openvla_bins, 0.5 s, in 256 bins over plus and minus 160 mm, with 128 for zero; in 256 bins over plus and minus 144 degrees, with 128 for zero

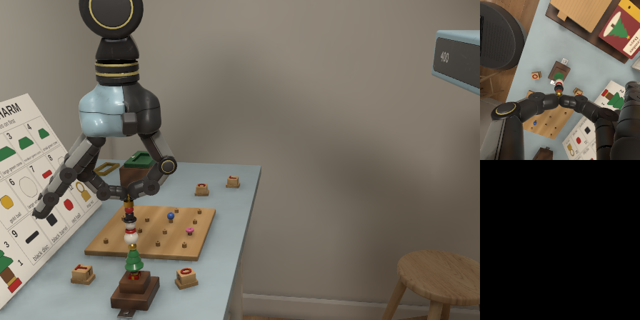R -173 57 737, -1 95 32, -95 9 -29, 0, tips 0 -13 157, 30 119 162, 0 8 159, -30 116 165. Base. Camera 1261, 0 -95 -31

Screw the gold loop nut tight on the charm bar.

128 133 129 128 131 129 0 128 129 129 128 118 135 128 127 128 128 119 133 128 128 128
